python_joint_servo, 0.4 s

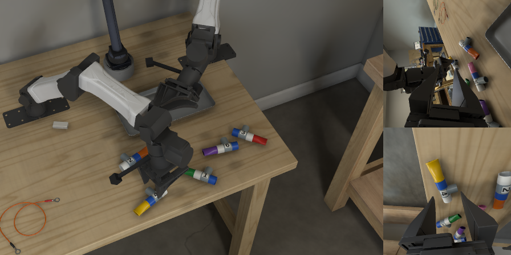R joints 29 49 50 75 86 -75, 499 -95 850, 5 10 -99, -97 -23 -7, 59. L joints 36 -12 141 -13 71 73, 319 -4 949, 50 -76 -41, -10 42 -90, 34. Camera 1246 -395 2139, -54 30 -78, 44 90 4
right.servo_j([0.501, 0.860, 0.872, 1.315, 1.503, -1.306])
right.gripper.move(0.059)
left.servo_j([0.629, -0.210, 2.453, -0.220, 1.248, 1.270])
left.gripper.move(0.034)

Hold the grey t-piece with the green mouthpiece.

right.servo_j([0.504, 0.549, 1.186, 1.086, 1.437, -0.778])
right.gripper.move(0.051)
left.servo_j([0.618, -0.086, 2.205, 0.037, 1.283, 0.872])
left.gripper.move(0.043)
